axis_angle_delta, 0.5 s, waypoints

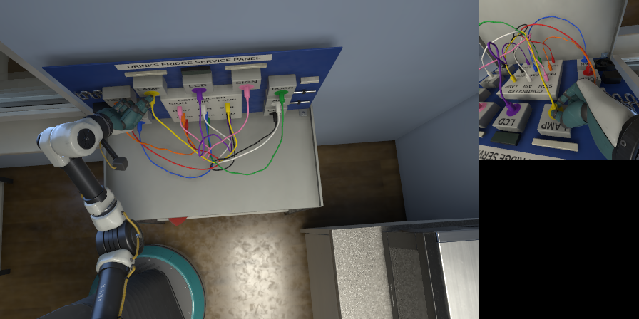R 527 -480 338, 42 -90 -14, 4 17 -98, 0, tips 18 38 124, 16 59 126, 7 45 63, -10 43 56, -22 42 50. Base. Camera 141 -557 1270, 16 -7 -98, -41 -91 0

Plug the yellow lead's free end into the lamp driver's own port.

position: -0.2 0.1 -0.1; rotation: -0.22 -0.97 0.08 0.7; thumb: -0.2 2.1 -0.9; index: 0.4 -2.4 -1.1; middle: 0.0 0.0 -0.1; ring: 0.0 0.0 0.0; little: 0.1 -0.1 0.1
base: 0.0 0.0 0.0
